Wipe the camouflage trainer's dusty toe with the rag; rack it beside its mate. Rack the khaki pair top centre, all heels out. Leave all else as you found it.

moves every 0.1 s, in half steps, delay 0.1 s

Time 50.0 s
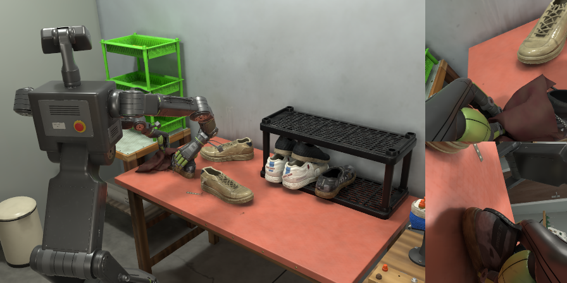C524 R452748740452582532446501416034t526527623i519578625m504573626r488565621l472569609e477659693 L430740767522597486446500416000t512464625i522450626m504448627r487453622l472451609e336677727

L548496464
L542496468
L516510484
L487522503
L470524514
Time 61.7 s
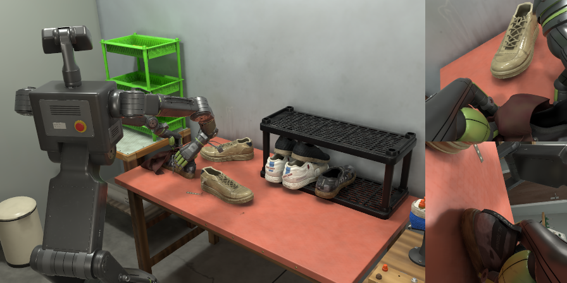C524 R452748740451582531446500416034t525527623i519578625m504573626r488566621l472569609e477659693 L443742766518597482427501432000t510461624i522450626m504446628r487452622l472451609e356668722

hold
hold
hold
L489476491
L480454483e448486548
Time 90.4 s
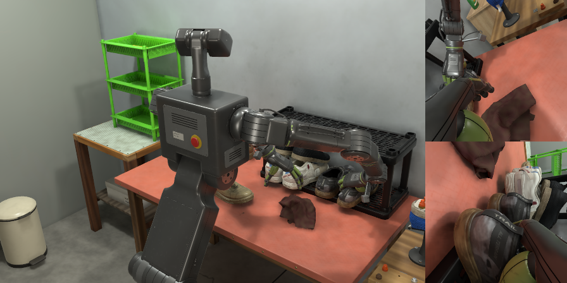C524 R637742651533579551416500555096t516489623i520609622m504604624r488598622l472597606e607653572 L559720631500600500402500520096t515518620i521389621m504388622r487388619l472390598e492673698

Rt500502501i501494503m500498501
hold
Ri500497501m500499500
Rt499508502i500496501m500498500r500496500l500499501
Rt500517504i500492503m500495501
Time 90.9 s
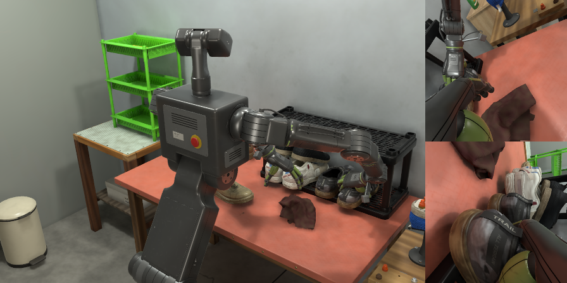C524 R637742651533579551416500555096t516489623i521605624m504604625r487604622l472601604e607653572 L559720630500600500402500520096t515518620i521389621m504388622r487388619l472390598e492672698

Rt500514503i500494502m500496501
Rt500506501i500496501m500499500
Rt500499500i501498501m500502500
Rt500496499i501499500
Rt500496499i501500500m500502500
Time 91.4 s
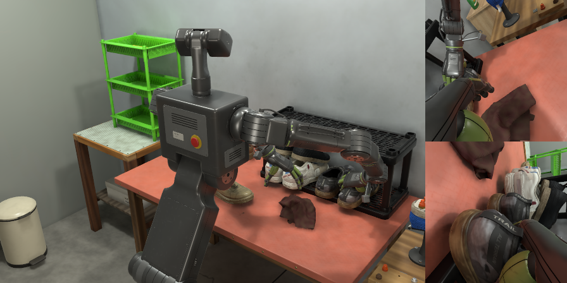C524 R637742650533579551417499555094t515493625i521603625m504601626r487601622l472600605e607653572 L559720630500600500402500520096t515518620i521389621m504388622r487388619l472390598e492672698

Ri501501500m500502500
Rt500499500
Rt500499500i501501500
Rm500501499
Rt500503501i500498501
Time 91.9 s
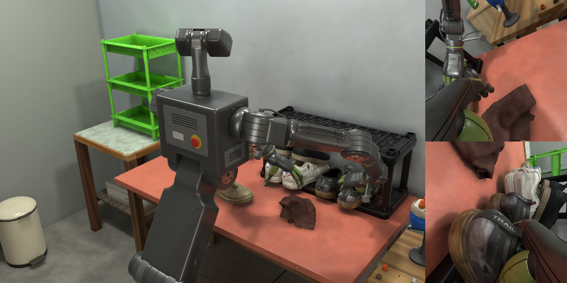C524 R637742651533579551417499555096t515488623i521606624m504604626r487601622l472600605e607653572 L559720631500600500402500520096t515518620i521389621m504388622r487388619l472390598e492672698

Rt500513503i500493502m500497500
R497498500t501524504i500488503m500494501
Ri500488503m500494501
Rt500508501i500494502m500499500
Rt499498500i500498501m500502500
Rt499494499i501499501m500504500
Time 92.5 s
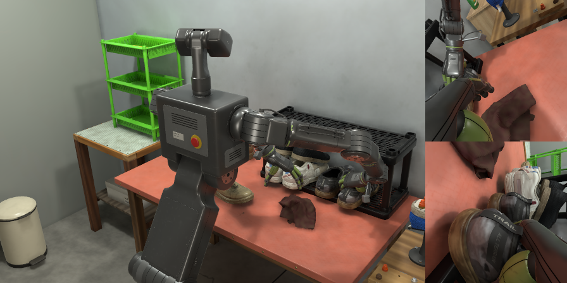C524 R637742651533579551417499555085t516501626i520603625m504599626r487601622l472600605e607653572 L559720630500600500402500520096t515518620i521389621m504388622r487388619l472390598e492672698

R497498500500500500500t499494499i501499501
hold
Rt500501500
Rt501506501i501495501m500497499r500496500l500497501
hold
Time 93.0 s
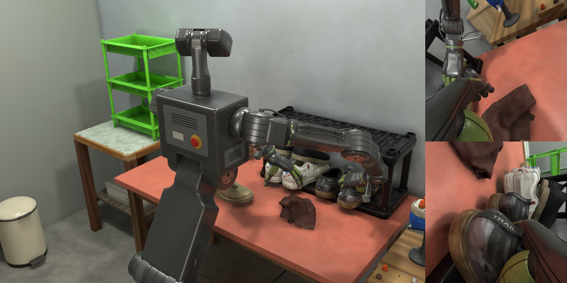C524 R637742651533579551417499555094t515493624i521603625m504602626r487600622l472600605e607653572 L559720631500600500402500520096t515518620i521389621m504388622r487388619l472390598e492672698

R497496500500500500500t501504501i500495501m500496499r500496500l500497501
Rt500504501i500496501m500497500r500496500l500498501
R497498500i500496501m500497500
Rl500499501
Ri500497500
Rt500501500i500499500m500501500
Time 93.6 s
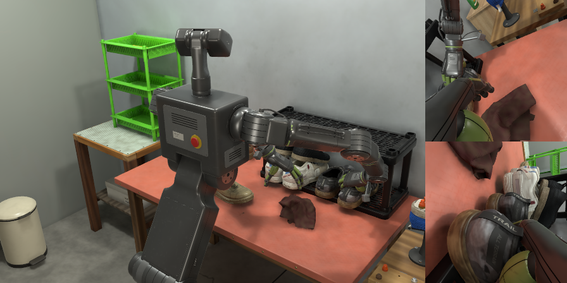C524 R637741651532580551417499555085t515497625i521599626m504596625r487594622l472595607e607652572 L559720630500600500402500520096t515518620i521389621m504388622r487388619l472390598e492672698

Rt500498500i500502500m500502500r500502500l500501499
Rt500496499i500504500m500505500r500504500l500504498
Rt500495499i500505499m500506500r500506500l500506497
Rt501489496i500509496m500512498r500514498l499514492
Rt501487494i500508495r500513498l499515491
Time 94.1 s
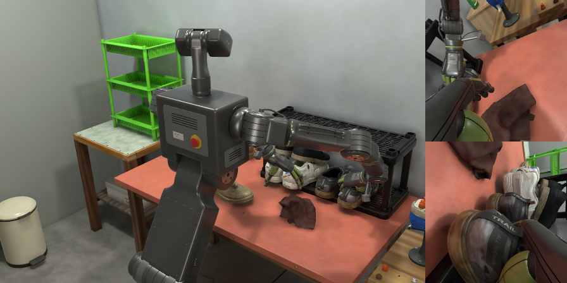C524 R637741651532580551417498555096t514491624i521605624m504602625r487599622l473598606e607652572 L559720630500600500402500520096t515518620i521389621m504388622r487388619l472390598e492672698

Rt501489494i501508495r500509498l499511493
Rt502493495i501508494l499504497
Rt500498499i501500500l500499500
Ri500496502l500499501
Rt499501501i500499500
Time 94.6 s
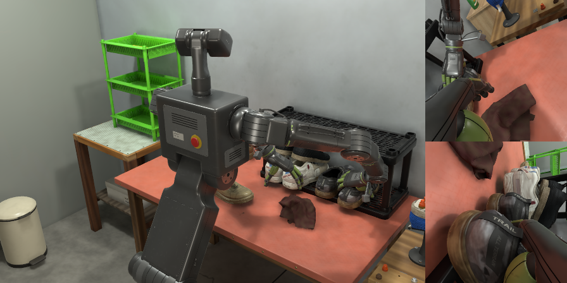C524 R637742651532580551417499555096t516479618i521612621m504610623r487611619l472609599e607653572 L559720630500600500402500520096t515518620i521389621m504388622r487388619l472390598e492672698

Rt499502501i500500499
Rt500503502
Rt500504502
Rt500513504i500493503m500497501
Rt500501501i500499501m500501500
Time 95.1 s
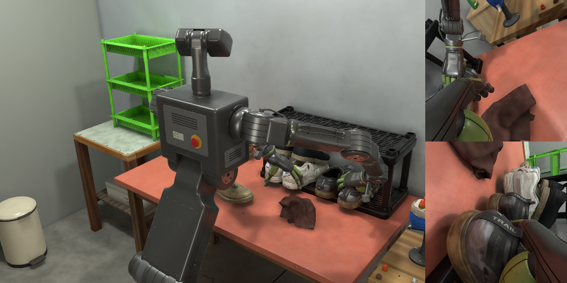C524 R637742651533580551417499555096t515483620i521611621m504610623r487611619l472609599e607652572 L559720630500600500402500520096t515518620i521389621m504388622r487388619l472390598e492672698

hold
Rt500495498m500502499
Rt500498499
hold
hold
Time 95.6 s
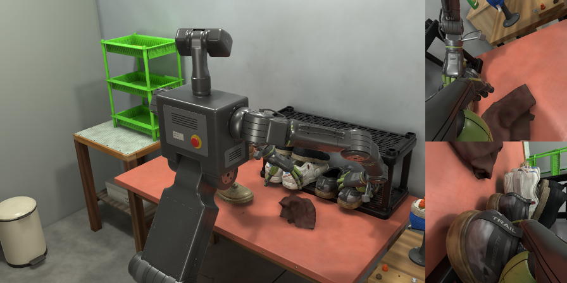C524 R637742651533580551417499555096t515483621i521610622m504611623r487611619l472609599e607652572 L559720630500600500402500520096t515518620i521389621m504388622r487388619l472390598e492672698

hold
R498498499t500501500
R498498499500500497500
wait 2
R489484485
R476470470
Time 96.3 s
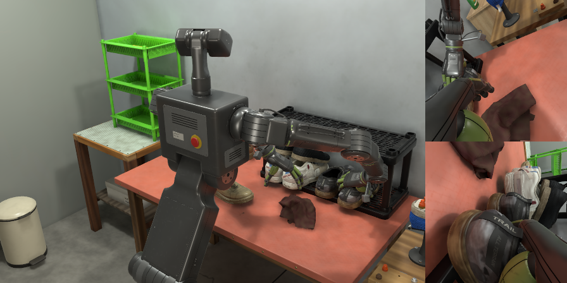C524 R636741650533579551417500555096t515484621i521610622m504611623r487611619l472609599e607651570 L559720631500600500402500520096t515518620i521389621m504388622r487388619l472390598e492673698

R463452454501500498500
R454442446
R444446438
R436458436500500500500e480472411
R431470435e470488408
